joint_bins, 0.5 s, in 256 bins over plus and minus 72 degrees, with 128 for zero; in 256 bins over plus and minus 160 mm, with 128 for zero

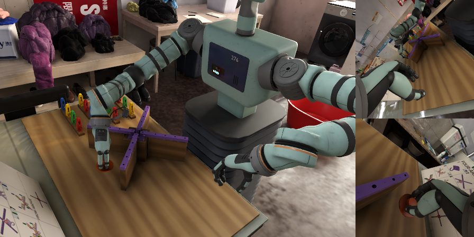R joints 59 22 -35 75 80 -80 5, 580 -18 98, 1 0 -100, 51 86 0, 16, tips 13 23 104, 18 53 106, 3 52 105. L joints 55 102 -53 111 149 -65 -40, 417 337 227, 0 -1 -100, -34 94 -1, 31, tips 12 -18 104, 18 -61 105, 4 -62 105. Torso joints 245. Base. Camera 831 577 703, -56 -62 -55, -78 62 9

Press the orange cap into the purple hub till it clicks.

116 152 131 185 142 105 167 3 129 130 127 128 127 127 128 127 128 128 128 128 128 128 128 128 98 128 128 128 128 128 128 128 128 128 127 128 128 128
